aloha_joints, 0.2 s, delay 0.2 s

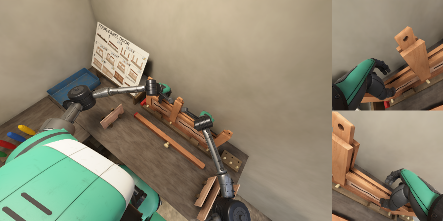R joints 78 41 -71 98 49 -79 56, 577 -131 228, 0 0 -100, 100 -2 0, 48, tips 15 15 124, 24 78 126, 6 79 126, -10 40 66, -22 39 60. L joints 71 37 -63 97 44 -81 51, 582 118 228, 1 0 -100, -100 1 -1, 48, tips 15 -16 125, 24 -78 125, 7 -78 126, -10 -40 66, -22 -39 60. Torso joints 306. Base. Camera 139 -117 964, 45 21 -87, 59 -80 12
[1.248, 0.645, -1.094, 1.696, 0.770, -1.420, 0.898, 0.50, 0.015, -0.016, 0.125, 0.024, -0.078, 0.125, 0.007, -0.078, 0.126, -0.010, -0.040, 0.066, -0.022, -0.039, 0.060, 1.361, 0.715, -1.238, 1.719, 0.857, -1.372, 0.977, 0.50, 0.015, 0.015, 0.124, 0.024, 0.078, 0.126, 0.006, 0.079, 0.126, -0.010, 0.040, 0.066, -0.022, 0.039, 0.060, 0.306, 0.000, 0.000, 0.000]

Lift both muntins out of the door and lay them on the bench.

[1.228, 0.653, -1.100, 1.702, 0.756, -1.403, 0.903, 0.39, 0.015, -0.021, 0.125, 0.024, -0.073, 0.125, 0.007, -0.073, 0.126, -0.010, -0.040, 0.067, -0.021, -0.039, 0.060, 1.341, 0.715, -1.245, 1.716, 0.839, -1.353, 0.982, 0.39, 0.015, 0.020, 0.124, 0.024, 0.072, 0.126, 0.006, 0.073, 0.126, -0.010, 0.040, 0.066, -0.021, 0.039, 0.059, 0.306, 0.000, 0.000, 0.000]
